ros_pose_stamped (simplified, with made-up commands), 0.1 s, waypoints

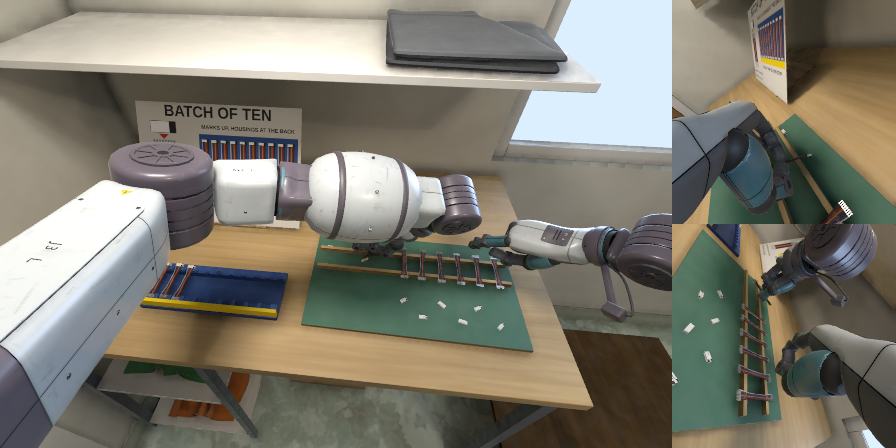R 633 -376 88, 41 -10 -91, 57 80 17, 0, tips 44 96 117, 40 136 149, 7 50 81. L 684 -82 43, 6 8 -100, -31 -95 -9, 0, tips 24 -49 132, 28 -69 136, 9 -55 82. Base. Head 0 46. Camera 203 -1 631, 70 0 -72, 0 -100 0
right_pose: {position: {x: 0.6334, y: -0.3755, z: 0.0875}, orientation: {x: 0.314, y: 0.924, z: 0.017, w: 0.216}}
right_gripper: {position: 0.0000}
right_thumb: {thumb_x: 0.0439, thumb_y: 0.0959, thumb_z: 0.1172}
right_index: {index_x: 0.0405, index_y: 0.1362, index_z: 0.1494}
right_middle: {middle_x: 0.0074, middle_y: 0.0498, middle_z: 0.0806}
left_pose: {position: {x: 0.6840, y: -0.0824, z: 0.0432}, orientation: {x: -0.986, y: 0.160, z: -0.021, w: 0.042}}
left_gripper: {position: 0.0000}
left_thumb: {thumb_x: 0.0244, thumb_y: -0.0486, thumb_z: 0.1325}
left_index: {index_x: 0.0276, index_y: -0.0685, index_z: 0.1356}
left_middle: {middle_x: 0.0089, middle_y: -0.0551, middle_z: 0.0818}
base: {forward: 0.0000, left: 0.0000, turn_left: 0.000}
head: {pan: -0.001, tilt: 0.798}

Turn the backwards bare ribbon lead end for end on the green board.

right_pose: {position: {x: 0.6344, y: -0.3753, z: 0.0876}, orientation: {x: 0.313, y: 0.925, z: 0.015, w: 0.215}}
right_thumb: {thumb_x: 0.0439, thumb_y: 0.0960, thumb_z: 0.1172}
right_index: {index_x: 0.0406, index_y: 0.1370, index_z: 0.1492}
right_middle: {middle_x: 0.0074, middle_y: 0.0498, middle_z: 0.0805}
left_pose: {position: {x: 0.6838, y: -0.0799, z: 0.0268}, orientation: {x: -0.997, y: 0.069, z: -0.007, w: 0.046}}
left_thumb: {thumb_x: 0.0246, thumb_y: -0.0494, thumb_z: 0.1319}
left_index: {index_x: 0.0282, index_y: -0.0649, index_z: 0.1336}
left_middle: {middle_x: 0.0089, middle_y: -0.0551, middle_z: 0.0817}
base: {forward: 0.0000, left: 0.0001, turn_left: 0.000}
head: {pan: 0.003, tilt: 0.800}
